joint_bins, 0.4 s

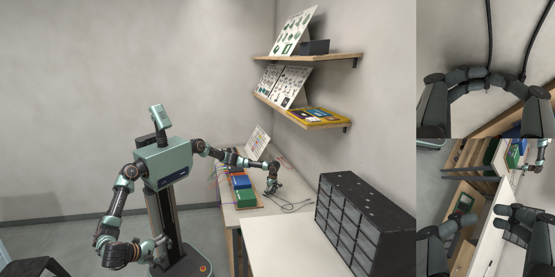R joints 34 43 86 101 -110 -66, 507 -303 1069, -1 81 -58, -1 58 81, 21, tips 0 -20 129, 12 19 130, -12 18 131. L joints 16 52 70 47 -99 66, 425 602 821, -12 2 -99, -14 -99 0, 3, tips 0 13 129, 12 -7 129, -12 -9 131. Torso joints 688. Base. Camera 1148 -598 1800, -70 62 -35, 68 73 -8

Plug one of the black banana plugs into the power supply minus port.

128 129 128 129 128 128 43 128 128 128 128 128 128 128 128 128 127 131 133 132 125 131 0 128 126 127 128 129 127 128 130 127 128 128 128 128
